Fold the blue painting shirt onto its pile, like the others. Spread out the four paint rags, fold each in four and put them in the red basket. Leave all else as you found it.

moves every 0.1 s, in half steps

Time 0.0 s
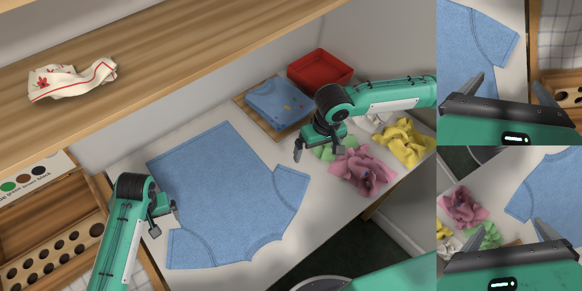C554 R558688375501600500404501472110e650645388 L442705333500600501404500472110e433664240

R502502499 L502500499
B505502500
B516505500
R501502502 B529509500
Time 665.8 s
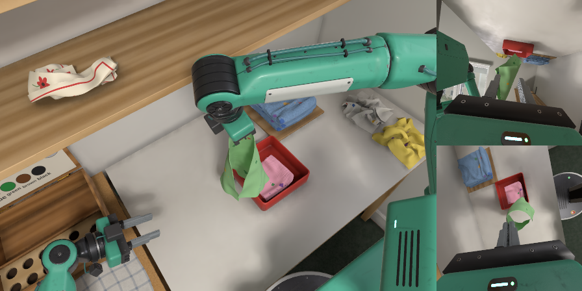C554 R501630356516594531549520415002e587582346 L447681323582534546451500587040e420671206

hold
hold
hold
hold
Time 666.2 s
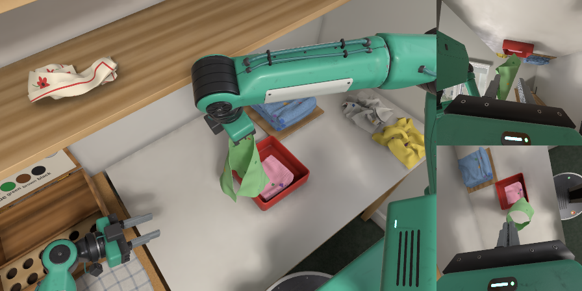C554 R501630355516594531549520415002e586582346 L447681323582534546451500587040e420671206

hold
hold
hold
hold
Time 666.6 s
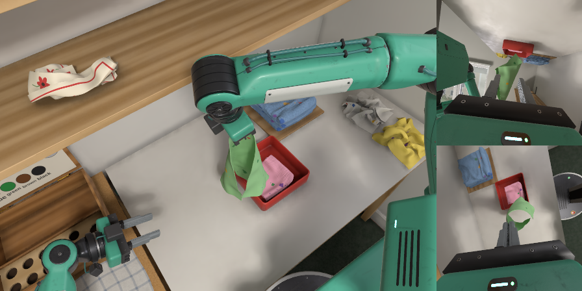C554 R501631355516594531549520415002e586582346 L447681323582534546451500587040e420671206

hold
hold
hold
hold
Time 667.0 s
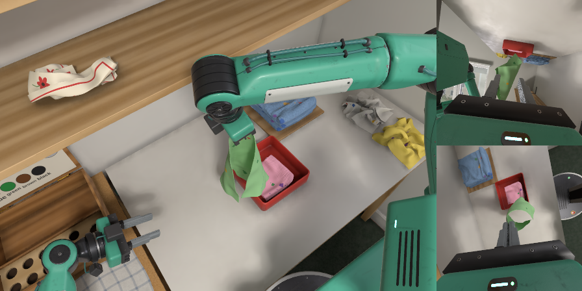C554 R501631355516594531549520415002e586582346 L447681323582534546451500587040e420671206

hold
hold
hold
hold
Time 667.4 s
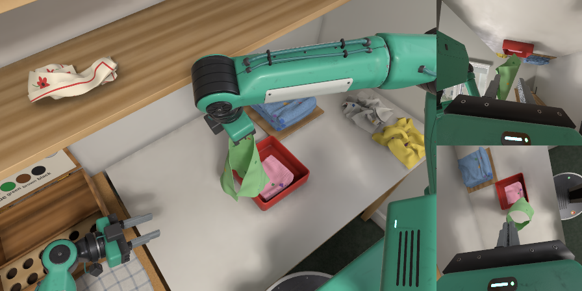C554 R501631355516594531549520415002e586582346 L447681323582534546451500587040e420671206

hold
hold
hold
hold
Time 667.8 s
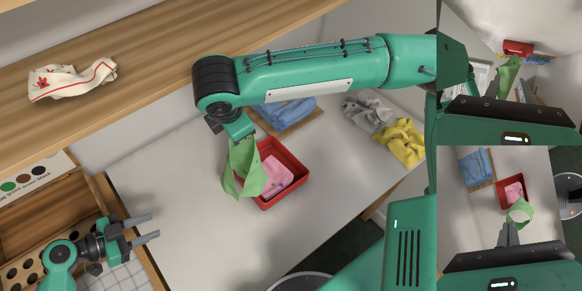C554 R501631355516594531549520415002e586582346 L447681323582534546451500587040e420671206

hold
hold
hold
R504500499500504500500
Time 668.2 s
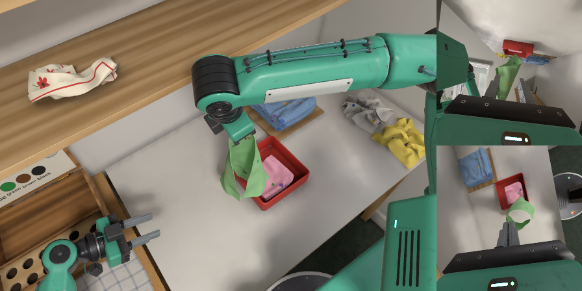C554 R501630355516594531549520415002e586582346 L447681323582534546451500587040e420671206

R505502497500508500500
R505502497500514500500
R505500494500518500500
R505500494500520500500
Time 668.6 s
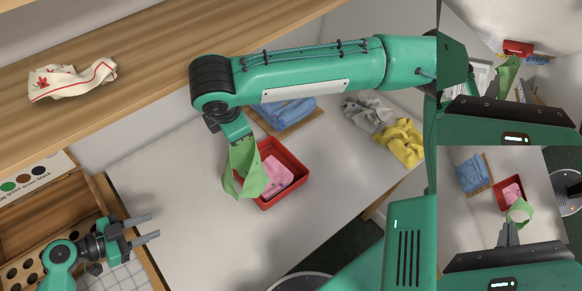C554 R501630355519594529539520410002e585582345 L447681323582534546451500587040e420671206

R505502494500520500500e487500485
R507502493500520500500
R507500493500520500500
R507500493500522500500e486508505
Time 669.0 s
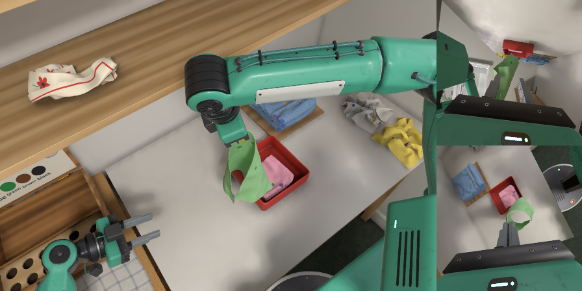C554 R502630353524594526525520405002e584582342 L447681323582534546451500587040e420671206

R505502494500522500500e486512515
R507502495500520500500e487510509
R507500495500520500500
R507500493500522500500
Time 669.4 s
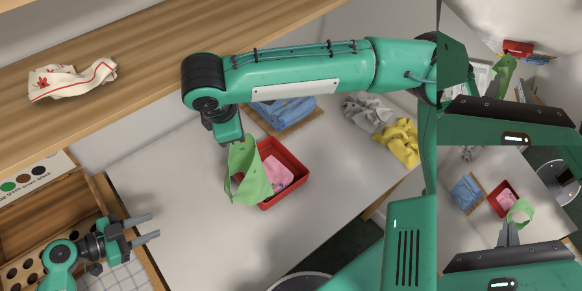C554 R503631353527594522512520403002e582583344 L447681323582534546451500587040e420672206

R506500491500522500500
R507502493500520500500
R507502493500520500500
R507502493500522500500e491506504
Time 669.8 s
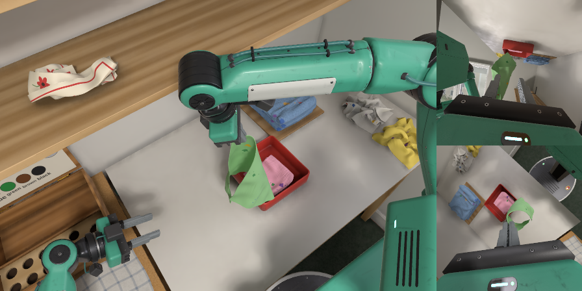C554 R503630351531594517495520402002e581583343 L447681323582534546451500587040e420672206

R507500493500522500500e489510515
R507500493500520500500e491508511
R507502493500520500500
R507502493500522500500
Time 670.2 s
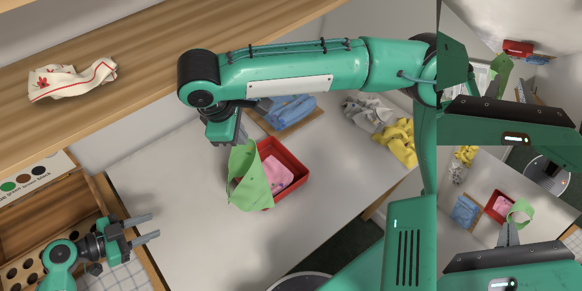C554 R504631349533594512480520404002e580584345 L447681323582534546451500587040e420671206

R507502493500522500500
R507502493500520500500e493506507
R507500493500520500500e493512517
R505500494500522500500
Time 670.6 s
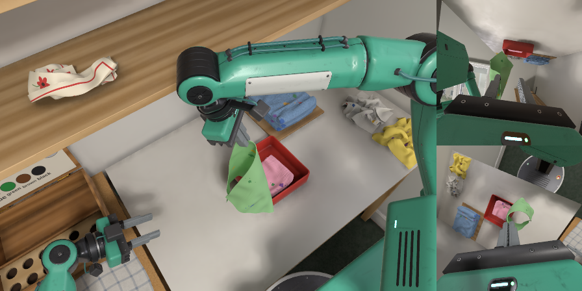C554 R505630348535594507465520409002e580585347 L447681323582534546451500587040e420671206

R505502494500522500500
R505502494500520500500
R505500494500520500500
R505500497500520500500e494506509
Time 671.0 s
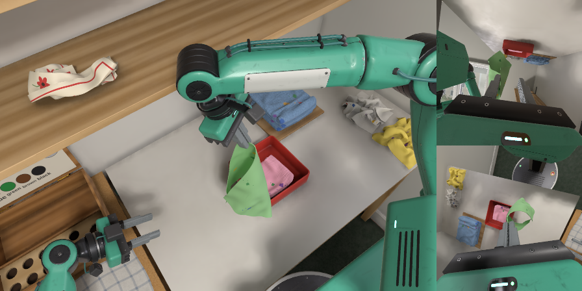C554 R505630347535593503453520414002e580585347 L447681323582534546451500587040e420671206

R505502497500520500500e494512519
R503502498500522500500
R503500498500522500500
R503500498501522502500
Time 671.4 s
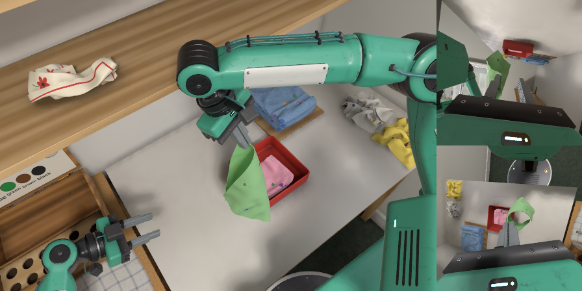C554 R505630346535593496438520424002e580587349 L447681323582534546451500587040e420671206

R505502497501520502500e496508512
R503502498500520500500e496514522
R502502499498520501500
R502502499500522500500
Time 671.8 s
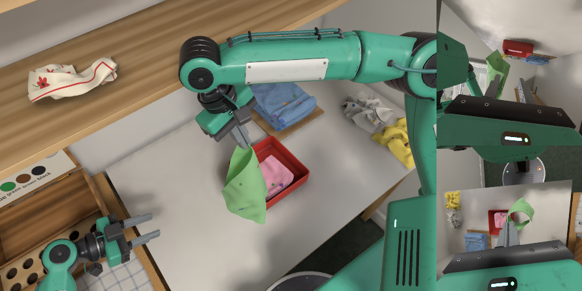C554 R505631346534594491427520434002e580588352 L447681323582534546451500587040e420671206

R503500498500522500500
R503500498500520500500e498508511
R503500500500520500500e498514521
R501502502500520500500
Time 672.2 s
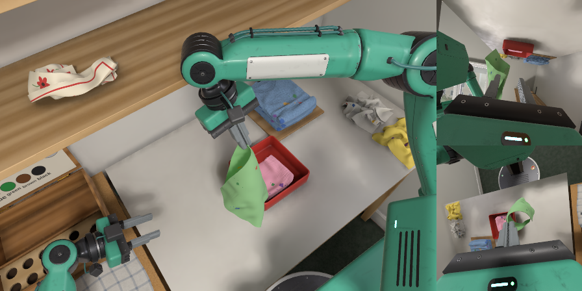C554 R505630346532594486418520446002e581589355 L447681323582534546451500587040e420671206

R501502502500518500500
R503500498500514500500e497506507
R503500498500510500500
R503502500500506500500
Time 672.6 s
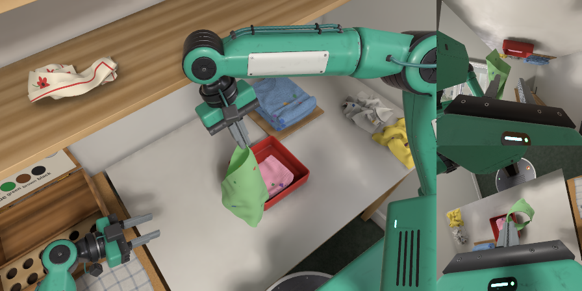C554 R504630346531594483414520454002e581590356 L447681323582534546451500587040e420671206

R503502500
hold
hold
hold
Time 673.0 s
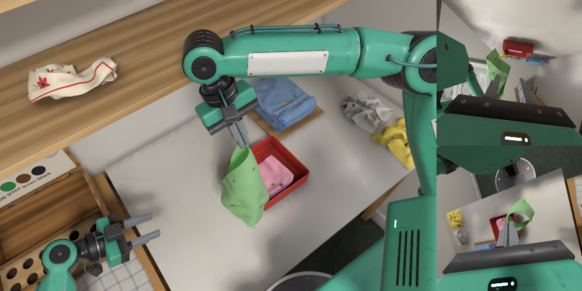C554 R504631346531594483413520455002e581590356 L447681323582534546451500587040e420671206

hold
hold
hold
hold
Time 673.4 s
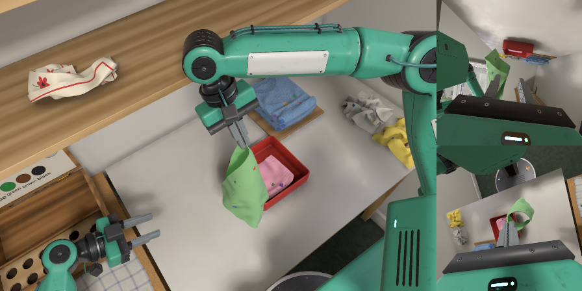C554 R504631346531594483413520455002e581590356 L447681323582534546451500587040e420671206

hold
hold
hold
hold
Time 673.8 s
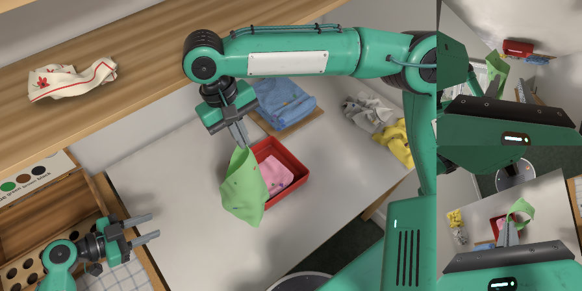C554 R504631346531594483413520455002e581590356 L447681323582534546451500587040e420671206

hold
hold
hold
hold
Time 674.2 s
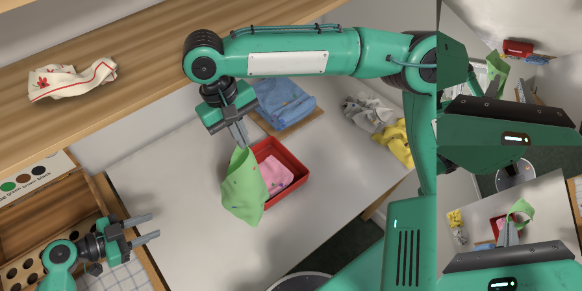C554 R504631346531594483413520455002e581590356 L447681323582534546451500587040e420671206

hold
hold
hold
hold
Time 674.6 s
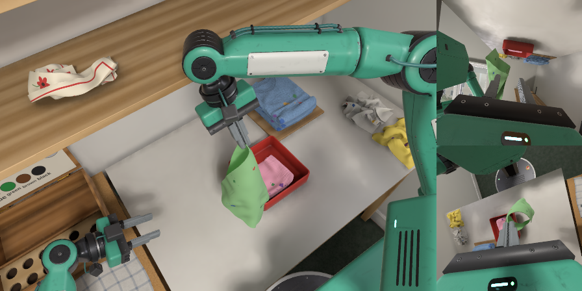C554 R504631346531594483413520455002e581590356 L447681323582534546451500587040e420671206

hold
hold
L504500499
L514500502502498499500
L525500507502498499497
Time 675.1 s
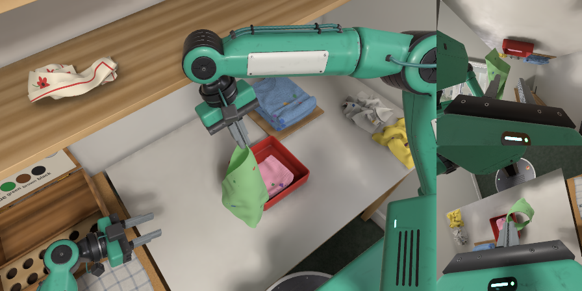C554 R504631346531594483413520455002e581590356 L449681323582534547450500587040e420671206

L540500511502496496500
L550502516504494495500
L558502520504494495500
L561502523505494494497
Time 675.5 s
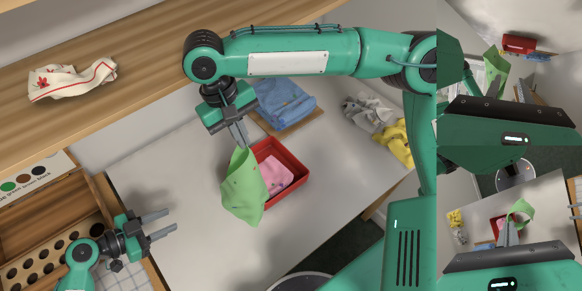C554 R504630346531594483413520455002e581590356 L460681327581530551447499585034e420672206

L560504526505494494500
L558506527504492492500
L557506528504492492500e493502517
L556506531504494495497
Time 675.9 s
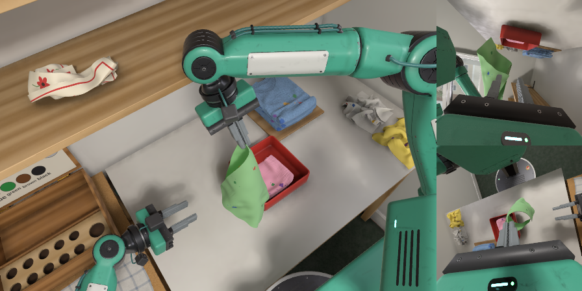C554 R504631346531594483413520455002e581590356 L470682332580524555443500582034e419673209

L555506532503494498500
L553510534502494496500
L550510533
L545512529500498500500
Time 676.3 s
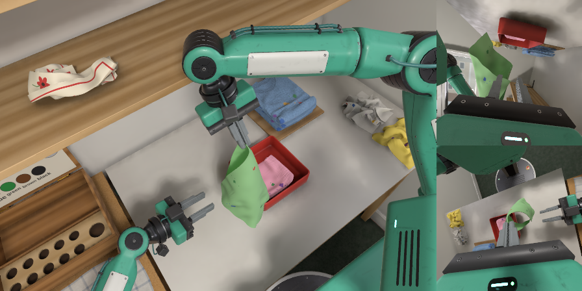C554 R504631346531594483413520455002e581590356 L482683340578521558440500580031e417676217

L536510523
L526508516500498500500
L515504507
hold
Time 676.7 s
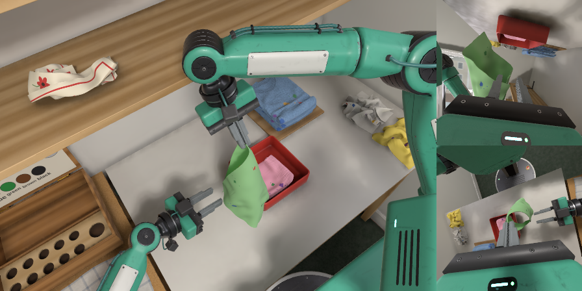C554 R504631346531594483413520455002e581590356 L486685343578521559439500580031e416677222

hold
hold
L507502503
L510504507501500502497
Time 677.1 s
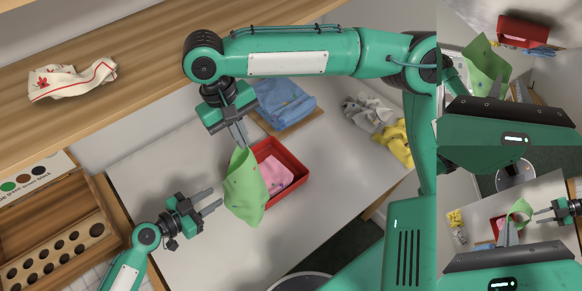C554 R504630346531594483413520455002e581590356 L487685343578521559439500580031e416677222

L516504508e497496517
L518504512e495496518
L522506514e496498525
L525508514
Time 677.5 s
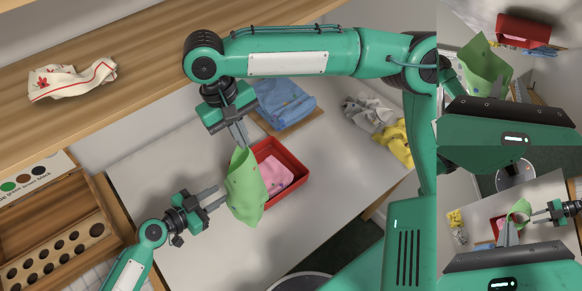C554 R504631346531594483413520455002e581590356 L491686347578521559439499580028e415677226

L522506514
L521504512
L516504508
L512504506
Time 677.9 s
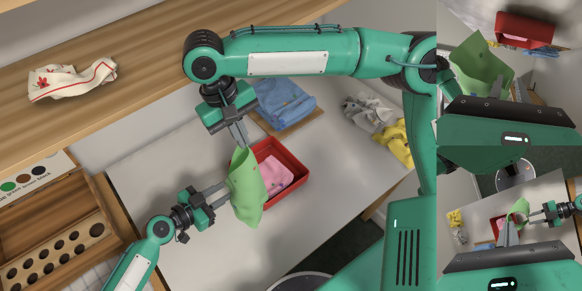C554 R504631346531594483413520455002e581590356 L494687349578521559439499580028e415677231

hold
hold
hold
L504500499500500500486
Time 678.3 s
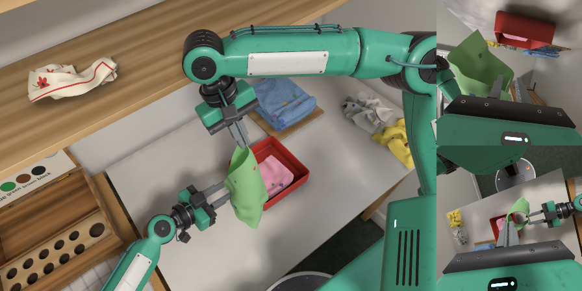C554 R504631346531594483413520455002e581590356 L494687349578521559439499580028e415677231

hold
hold
L502502499
L502502499500500500486
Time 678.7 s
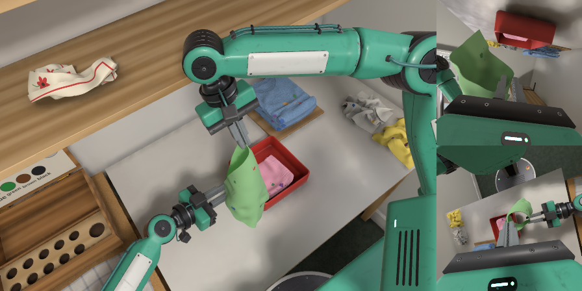C554 R504631346531594483413520455002e581590356 L495687349578521559439499580014e415678231

hold
hold
hold
hold
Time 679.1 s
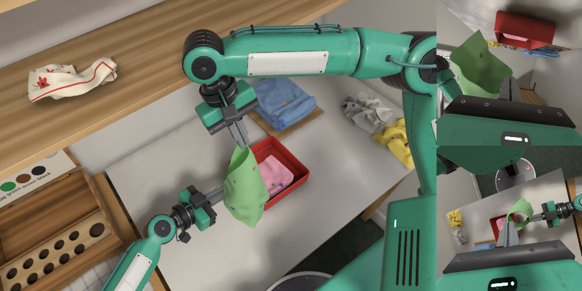C554 R504631346531594483413520455002e581590356 L494687349578521559439499580002e415678231

hold
hold
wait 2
R503502498500496500500 L499500498498500501500
R503502498500490500500 L492500496498500504500
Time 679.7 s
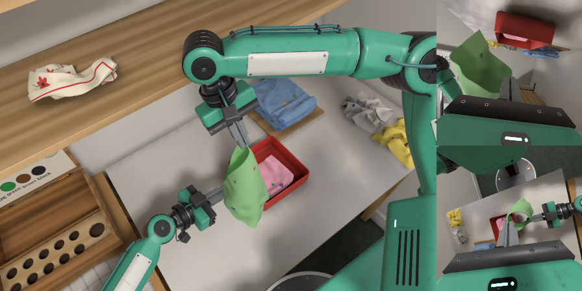C554 R504631346531593484414521453002e581590356 L494687349578522559439500580002e415677231

R502502499501484502500 L487498492496500505500
R503504500501478502500 L484498492495500506500
R503506500500474500500 L481496491496502508500
R503508500500472500500 L478496489494502509500
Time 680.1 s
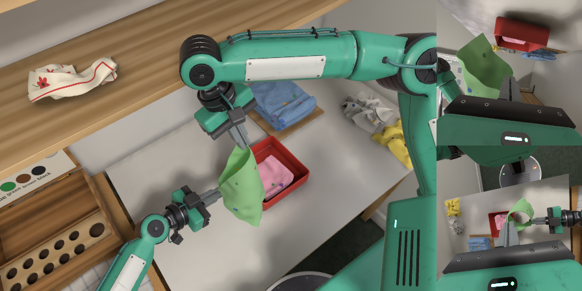C554 R504631346533594489423520439002e580591357 L490686347577527558440499580002e415675229

R503508500500472500500 L479496488494502509500
R503506500498472501500 L481496487494500509500
R503508500501474504500 L482496485494500509500
R503510500501476509500 L482494485493502510500e500478490
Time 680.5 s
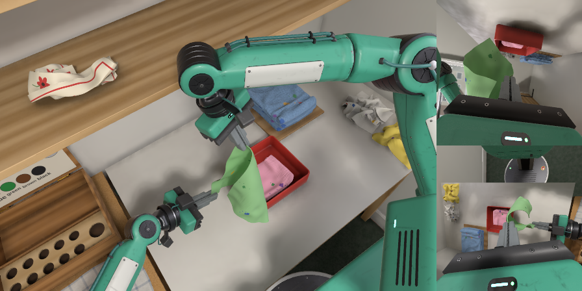C554 R504633347533594496437519425002e579592358 L485685344575535556441499580002e415672226

R503510500502476513500 L484494484493502510500
R503510500502476516500e519496509 L484494484493500510500
R503512500502478516500e521496509 L484494484492500513500
R503512498502478516500e522498514 L485492482492502513500
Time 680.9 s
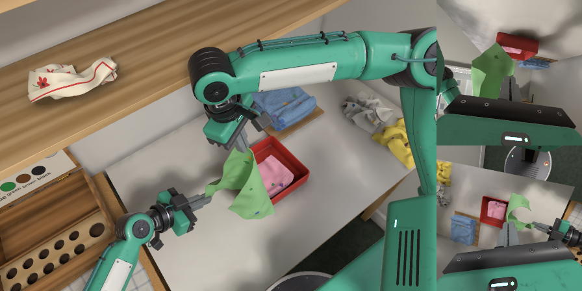C554 R504635347523597502449514415002e583592360 L481683341572544553441499581002e415668223

R503512498500478517500e524500517 L486492480492502513500
R506514498500478517500 L486492480493502510500
R506514498500478517500 L486492480493502510500
R505514497502476516500 L488492479494500512500
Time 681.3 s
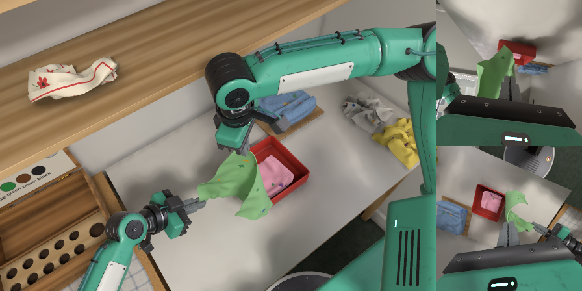C554 R504638347510599505462509408002e589592365 L477681337569553550442499582002e416666221

R505516497502476516500 L488490479492500513500
R507516495502478516500 L488490479492502513500
R508516497500478517500 L488490479491502511500
R508516497500478517500e528508519 L489492478493502510500
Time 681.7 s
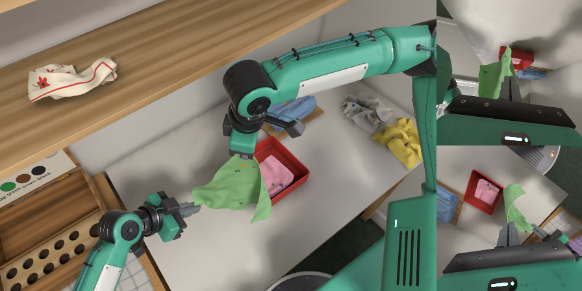C554 R505640346499600507475506403002e595594370 L474679333565561546443498582002e416664219

R507518495502478516500 L489492478494502512500
R505518497502478516500 L489490478492500513500
R505518497500478517500 L489490478492500513500
R507520495499478516500 L489490481492500513500
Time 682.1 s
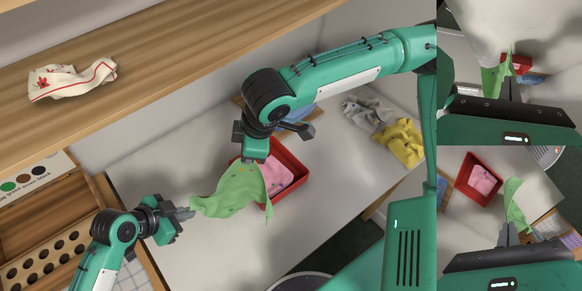C554 R505645345484598506493505400002e601596375 L471677328558569542443498582002e417663218

R507520495499476516500 L491490480490502514500
R505522494496476515500 L489490478490500517500
R507522493494476516500e524526530 L491492477490500517500
R508524494494476516500 L492492479490500517500
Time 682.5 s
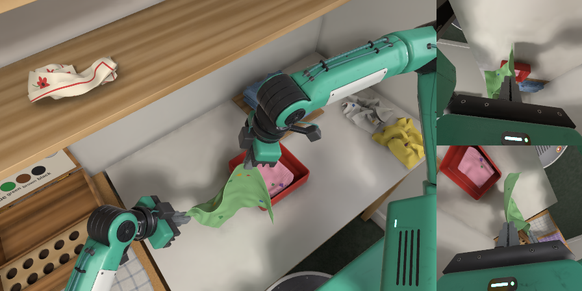C554 R506649344474596500508502400002e606601381 L468675324551578538443497582002e417661218

R508526494495476513500 L494490477488500518500
R508528494495476513500 L493490476487500516500
R507530493496478515500 L493490476489500515500e500482507
R509530491496478515500 L493490476490500517500e501480504
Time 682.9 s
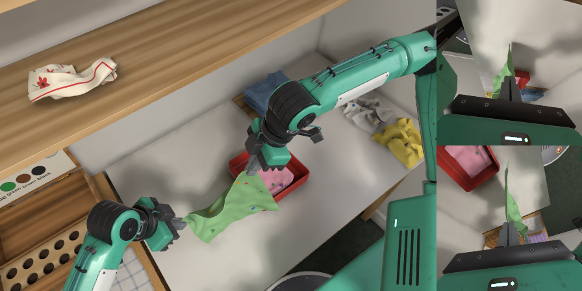C554 R507655343463592491527501404002e611609388 L466673319540587530444497583002e417658219

R510530493495476513500 L493488473490500517500
R510532493495476513500 L494488475490500517500
R510534493496476515500 L494488475488500518500
R510534493496476515500e520540525 L496490473488500518500
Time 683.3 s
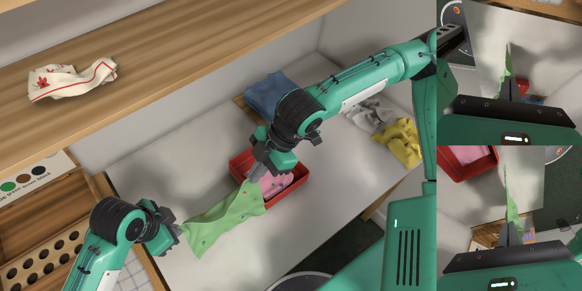C554 R508661342457588482542501409002e615618395 L464670314529592524444496583002e417654220

R510532493495478513500e519540523 L497490475489498515500
R510530493496480512500 L498488477490498514500
R508524494497484510500 L497492482494500512500
R508518497497488507500 L500494486496500508500
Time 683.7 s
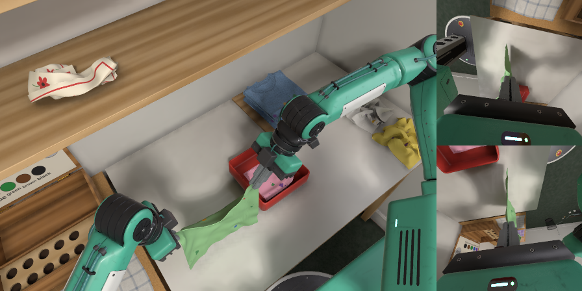C554 R510667340453583472555503417002e618627399 L463668309519597518443496582002e417652221

hold
R503504498 L503500498498500501500
hold
hold
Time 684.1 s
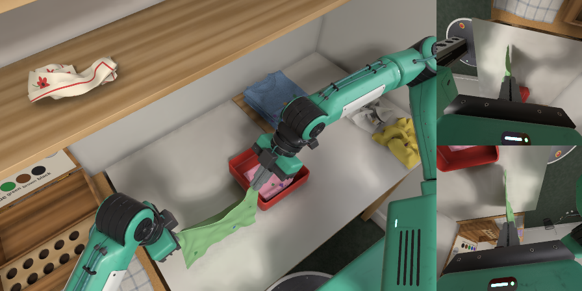C554 R510668340453583471557503418002e619628400 L463668308518597517443496582002e417651222

hold
hold
hold
L504500499
